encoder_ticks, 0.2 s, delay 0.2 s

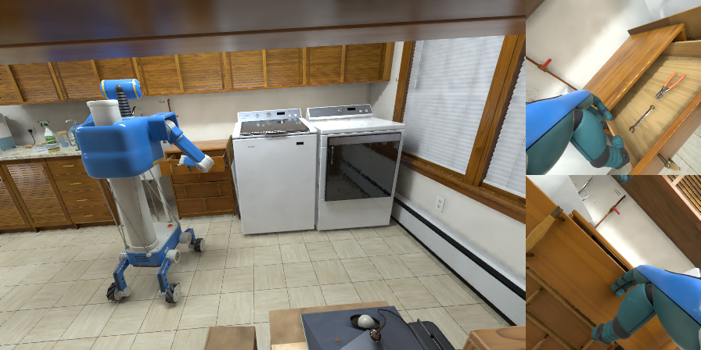R joints 6 42 -45 117 -28 -48 70, 514 -137 694, 50 7 -87, 86 12 50, 71, tips 15 3 124, 21 90 126, 4 87 125. L joints 46 24 -29 114 23 -109 48, 560 60 906, 0 0 -100, -100 1 0, 20, tips 16 -22 106, 17 -72 108, 6 -43 74. Torso joints 516. Base. Camera -1270 -970 1281, 93 10 -35, 9 -99 -6
2111,2521,1533,3376,1730,1502,2842,71,15,3,124,21,90,126,4,87,125,2566,2316,1713,3345,2304,811,2599,20,16,-22,106,17,-72,108,6,-43,74,516,0,0,2048

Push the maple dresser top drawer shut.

2244,2478,1525,3235,1810,1532,2828,72,15,3,124,21,91,126,4,92,125,2567,2316,1714,3343,2306,811,2598,20,16,-23,106,17,-72,107,6,-44,73,515,0,0,2048
